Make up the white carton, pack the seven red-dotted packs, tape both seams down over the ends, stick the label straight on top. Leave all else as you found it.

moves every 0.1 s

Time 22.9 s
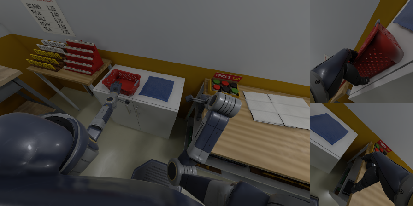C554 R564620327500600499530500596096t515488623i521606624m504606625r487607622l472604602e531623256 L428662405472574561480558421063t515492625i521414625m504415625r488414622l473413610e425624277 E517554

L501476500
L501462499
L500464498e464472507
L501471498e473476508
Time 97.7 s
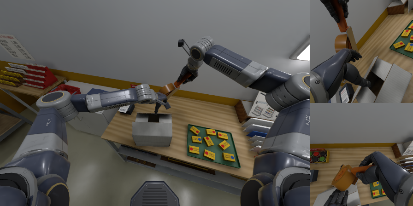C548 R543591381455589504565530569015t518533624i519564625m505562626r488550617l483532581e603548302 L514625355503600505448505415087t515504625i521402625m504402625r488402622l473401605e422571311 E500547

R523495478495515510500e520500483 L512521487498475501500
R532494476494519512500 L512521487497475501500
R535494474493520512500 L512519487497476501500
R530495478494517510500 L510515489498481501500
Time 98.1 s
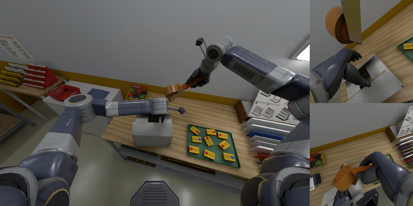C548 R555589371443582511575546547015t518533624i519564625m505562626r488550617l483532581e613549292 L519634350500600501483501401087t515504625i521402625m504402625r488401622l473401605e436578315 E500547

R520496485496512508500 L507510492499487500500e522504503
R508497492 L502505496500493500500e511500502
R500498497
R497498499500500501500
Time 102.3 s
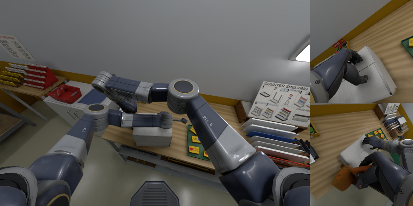C548 R465619344470595499593530520015t518533624i519564625m505562626r488550617l483532581e527559313 L523657349500600501496501400053t514486624i521418625m504417625r488415622l472413609e445589314 E500547

R513497501499507488500 L500507497
R512497501500506488500
R510497501500505491500
R509498500500503494500
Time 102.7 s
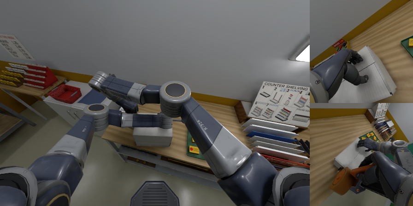C548 R468619345483598500598517511015t517530624i519560624m505560625r488550618l483532581e521559309 L523657349501600500496500400053t515486624i521418625m504416625r488415622l472413609e446589313 E500547

hold
hold
R508498499500501495500
hold
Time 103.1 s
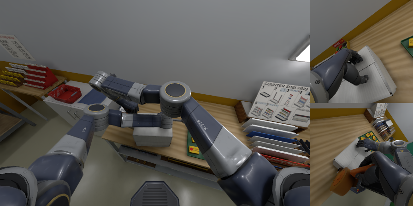C548 R469619345483598500598517510015t517529624i519560624m505559625r488550618l483532581e521559310 L523657349501600500496501400054t515486624i521418625m504416625r488415622l472413609e445589314 E500547

hold
R514496500500500499500
R521492500500499502500
R525490500500499503500
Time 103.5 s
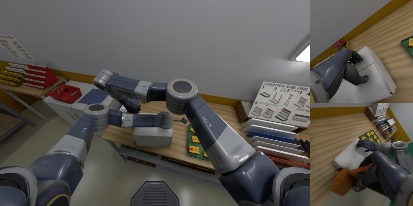C548 R472617345478598499597522511015t517529624i519560624m505559625r488550618l483531581e528558313 L523657349501600500496500400054t516486624i521418625m504416625r488415622l472413609e446589314 E500547

R525490500500500503500
R523490500500500503500e527493508
R522490500499499503500
R522491500499499502500
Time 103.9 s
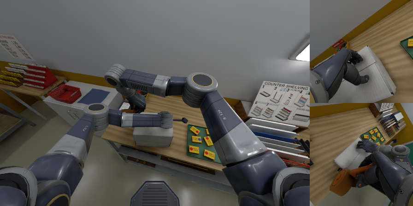C548 R478613346466594499593534512015t517529624i519560624m505559625r488549618l483531581e543556318 L523656349501600500496501400054t517486624i521417625m505417624r488415622l472413609e445588314 E500547

R522491501499499502500
R522492502499499502500
R522494503498499502500 L499507498
R520495504497499501500
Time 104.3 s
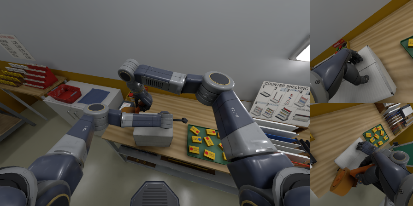C548 R485610347456590497589544513015t517529624i519560624m505559625r488550618l483531581e555556319 L523656349501600501496501400054t517487624i521418625m504417624r488415622l472413609e445588314 E500547

R519496505497500500500
R519497504497500500500
R519497503497500499500
R519499501498499499500e510497500
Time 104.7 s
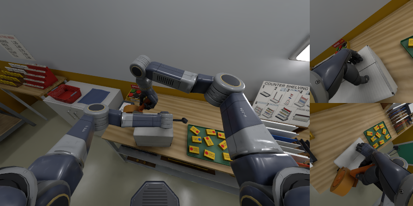C548 R491608349450586494586550512015t516529624i519559624m505559625r488550618l483531581e563558319 L523657349501600500496500400056t517487624i521417625m504416625r488415622l472413609e445588314 E500547

R521501501498499499500e513497499
R523503500498500499500
R522504499499500499500
R522504500499500499500
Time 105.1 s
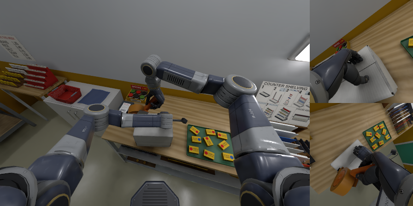C548 R499609349447585492584553511015t516529624i519560624m505559625r488550618l483531581e572559318 L523657349500600500497501400056t516487624i520418625m504416625r488415622l472413609e445589314 E500547

R522504500499500500500
R518503499
R513503499499499499500
R507503499
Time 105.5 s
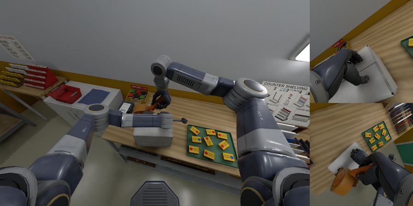C548 R506609350445583491582555511015t516529624i519560624m505559625r488550618l483531581e580561316 L523657349500600501497501400056t516488624i520418625m504416625r488415622l472413609e445589314 E500547

hold
hold
R507503497 L496499482504501500500
R514504495500499499500e512499496 L493493466509503500500t499503500i501497500m500499500r500499500l500499500
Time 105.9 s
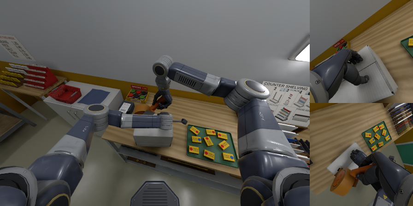C548 R507609350445583491582556511015t516529624i519560624m505559625r488550618l483531581e581561315 L522657348500600501496501400056t516487624i521417625m504416625r488415622l472413609e444589313 E500547

R512503495 L487495459514504500500t499506500i500496500m500497500r500497500l500498500
R506502495 L481501457516504499500t500506500i500496500m500496500r500496500l500497499e487508494
R503502496499500498500 L478505460515504499500i500497500l500497499
R502502498 L477510466513503499500t498507500
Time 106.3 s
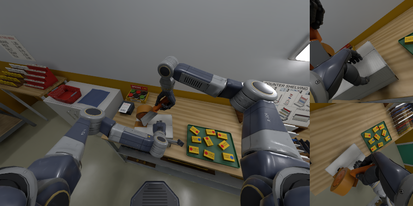C548 R511609348444582491581557511015t516529624i519560624m505560625r488550618l483531581e585561314 L514657329502597524490525404066t516493624i521412625m504412625r488412622l473412609e437593311 E500547

R502503499 L478511478510502499500
R504503498500499499500 L478512487506502500500t500501500e488502496
R509504498500499500500 L480511494e488497498
R513505498499500501500 L484510498e488497498
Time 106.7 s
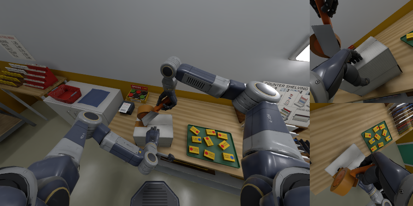C548 R514610348442581490580558512015t516529624i519560624m505559625r488550618l483531581e588562312 L506661323505594535488535407069t515496624i521412625m504411625r488411622l473411609e433595308 E500547

R519507499499500502500 L489508499e492498498
R524510500499499504500 L492508499m499503501
R528512501499499505500 L494507500
R530512502498500506500 Lm498506501
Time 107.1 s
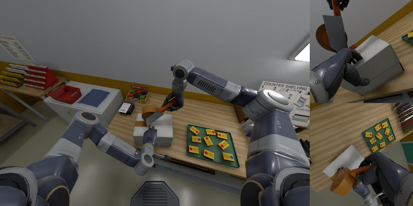C547 R523613349435575489574566512015t516529624i519560624m505559625r488550618l483531581e598567307 L503662324505593536487537408073t515496624i522409625m505406624r488411622l473411609e430594308 E500547

R530513502498500506500e525512480 Li499503500m498508501
R530514501499500506500 Lm498509501
R530514500499500506500 Li499504500m498510501
R529515499499500506500 Li499504501m498510502
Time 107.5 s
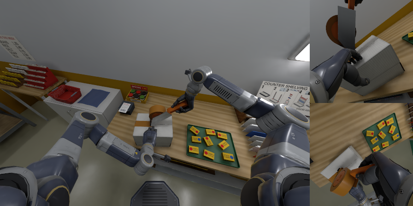C548 R536618350425565488564576510015t516529624i519560624m505559625r488550618l483531581e609574297 L502662324505593537487537408072t515496624i521410625m505407625r488411622l473411609e430594308 E500547

R529515499499500505500 Lm498511502
R529515499500500505500 Lm497512501
R528516499500500505500e511511481 Li500503500
R528516499499500506500e509509483 Li500503500m497513500
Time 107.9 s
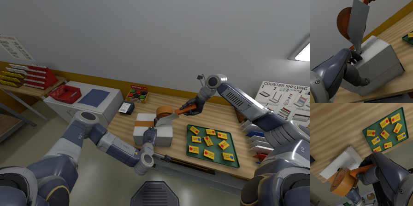C548 R548623350417554488553584509015t516529624i519559624m505559625r488550618l483531581e615582286 L502662324505593537487538408071t515496624i521411626m504408625r488411622l473410609e430594308 E500547

R529516499499500505500 Lm498513500
R529516499500500505500 Lm499513500
R528516499500500505500
R527517498500500505500 Lm500513500
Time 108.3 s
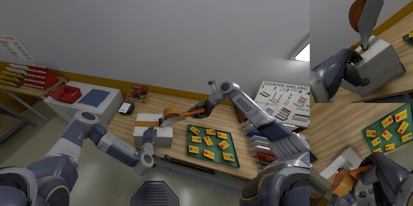C548 R561629350410541487541591508015t516529624i519560624m505559625r488550618l483531581e617588279 L502662324505593537487538408069t515496624i521413626m502410625r488411622l473410609e430594308 E500547

R527518498501500505500
R527518499501500505500 Lm501512500
R527518498500500505500e500504496 Li500500499
R527518498500500505500 Lm501512501
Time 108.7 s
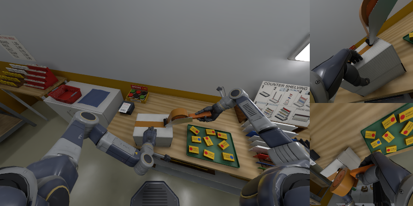C547 R573636350405528487527596508015t516529624i519560624m505559625r488550618l483531581e617593275 L502662324505593537488538408069t515496624i521413625m503411625r488411622l473410609e430594308 E500547

R526518498501500504500 Lt500499500i500499500
R524517499501500504500
R522517499500500504500 Li500499500
R519518499500501504500 Li500499500
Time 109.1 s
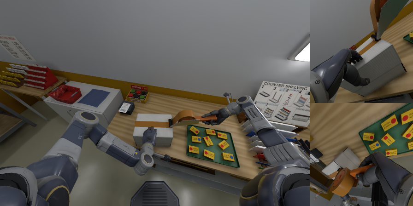C547 R585643349402515488514599509015t516529624i519559624m505559625r488550618l483531581e615596276 L502662324504593538488538408068t515495624i521412625m504411625r488411622l473410609e430594308 E500547

R516516499501501504500
R515514499502500503500
R511508499502500502500
R506501498503500502500 Lm501511500
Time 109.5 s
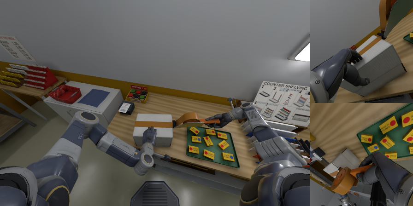C548 R591649348401506489505599510015t516531624i519561624m505561625r488551618l483531581e611596281 L502661324504592538488538408069t515495624i521411625m503412625r488411622l473410609e429594308 E500547

R503497498503500502500
R503495498
R502495499
R502496499 Lm500510500
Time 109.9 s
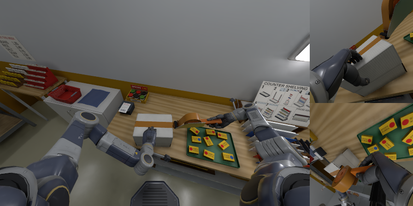C548 R594649347401506489504599513015t517531624i518562624m505561625r488551618l483531581e612596281 L502661324504593538488538408069t515495624i521411625m504412625r488411622l473410609e430594308 E500547

hold
Lm500510501
hold
hold
R498498499500500502500 Lm500510501
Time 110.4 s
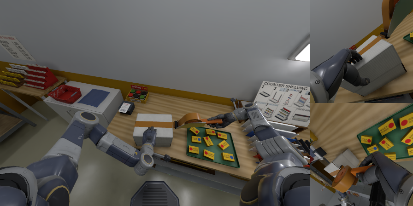C548 R594648347401506489504599513015t517531624i518562624m505561625r488551618l483531581e612596281 L502662324504593538488538408069t515495624i521411625m504411625r488411622l473410609e430594308 E500547

hold
R496498498
R494499497
R492500496
